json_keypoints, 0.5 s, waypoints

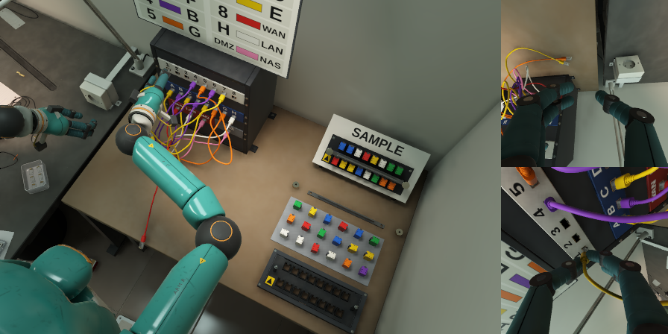R 671 92 301, 92 30 -25, -37 46 -81, 13, tips 0 -8 145, 12 10 145, -12 33 146. L 502 254 196, 62 -11 -78, 19 98 1, 31, tips 0 25 145, 12 -24 146, -12 -23 146. Base. Camera 160 -395 1171, 40 17 -90, 46 -89 3
{"right": {"points": [560.3, 56.2, 330.9, 676.8, 84.5, 314.1, 664.7, 99.6, 287.7], "thumb": [0.0, -8.3, 144.8], "index": [11.5, 10.0, 145.0], "middle": [-11.5, 33.1, 146.5]}, "left": {"points": [426.9, 267.0, 288.9, 506.4, 279.1, 196.2, 496.9, 228.8, 195.6], "thumb": [0.0, 24.8, 144.9], "index": [11.5, -23.8, 146.4], "middle": [-11.5, -23.2, 146.3]}, "base": [0.0, 0.0, 0.000]}

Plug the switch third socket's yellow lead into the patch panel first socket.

{"right": {"points": [559.0, 62.1, 322.2, 676.3, 86.2, 309.2, 670.7, 96.2, 292.7], "thumb": [0.0, 7.6, 136.8], "index": [11.5, -12.1, 132.8], "middle": [-11.5, 32.3, 146.2]}, "left": {"points": [427.3, 267.2, 289.7, 506.5, 279.1, 196.6, 497.0, 228.3, 196.4], "thumb": [0.0, 24.7, 145.0], "index": [11.5, -24.4, 146.0], "middle": [-11.5, -22.5, 145.9]}, "base": [0.2, 0.3, 0.000]}
